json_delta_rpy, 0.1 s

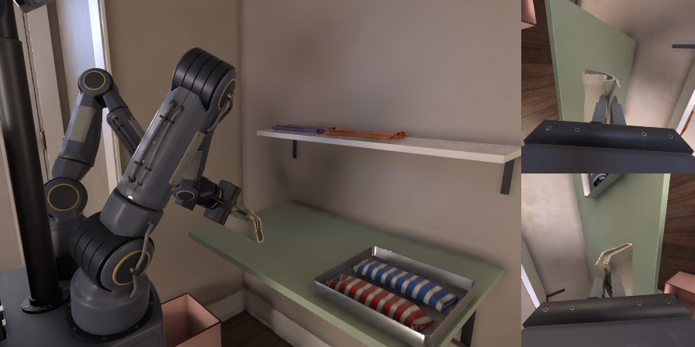R 467 -69 162, 82 0 -57, -57 0 -82, 10. L 468 99 162, 83 0 -57, 57 0 83, 8. Base. Camera -97 -786 489, 64 74 -22, 75 -66 -1

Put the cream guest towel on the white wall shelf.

{"right": {"position": {"x": 2.8, "y": -0.9, "z": 15.3}, "rotation": {"roll": -0.1, "pitch": -0.4, "yaw": 0.0}, "grip": 0.07}, "left": {"position": {"x": 2.7, "y": -1.0, "z": 15.6}, "rotation": {"roll": 0.0, "pitch": -0.7, "yaw": 0.0}, "grip": 0.06}}
